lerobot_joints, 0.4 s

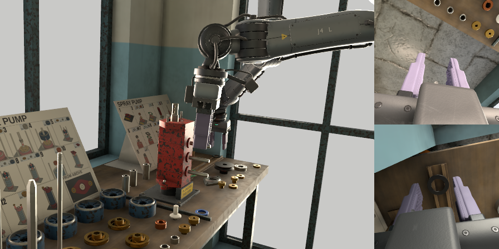R joints -7 3 54 61 1 -54 57, 153 -579 65, -6 -16 -98, -94 35 0, 50. L joints -43 6 -2 128 8 -82 -6, 200 275 277, 6 7 -100, -7 -99 -7, 36. Torso joints 735. Base. Camera 174 1028 452, 8 -98 -18, -99 -9 7
{"right_j1.pos": -7.3, "right_j2.pos": 3.3, "right_j3.pos": 53.9, "right_j4.pos": 60.7, "right_j5.pos": 1.0, "right_j6.pos": -53.6, "right_j7.pos": 56.7, "right_grip.pos": 53, "left_j1.pos": -43.0, "left_j2.pos": 6.2, "left_j3.pos": -2.0, "left_j4.pos": 127.7, "left_j5.pos": 7.9, "left_j6.pos": -81.5, "left_j7.pos": -6.2, "left_grip.pos": 38, "t1.pos": 735.3, "forward.pos": 0.0, "left.pos": 0.0, "turn_left.pos": 0.0}

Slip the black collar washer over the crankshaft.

{"right_j1.pos": -5.1, "right_j2.pos": 5.6, "right_j3.pos": 53.4, "right_j4.pos": 52.4, "right_j5.pos": 1.5, "right_j6.pos": -48.5, "right_j7.pos": 56.7, "right_grip.pos": 53, "left_j1.pos": -43.0, "left_j2.pos": 6.2, "left_j3.pos": -2.0, "left_j4.pos": 127.7, "left_j5.pos": 7.9, "left_j6.pos": -81.6, "left_j7.pos": -6.2, "left_grip.pos": 38, "t1.pos": 735.3, "forward.pos": 0.0, "left.pos": 0.1, "turn_left.pos": 0.0}
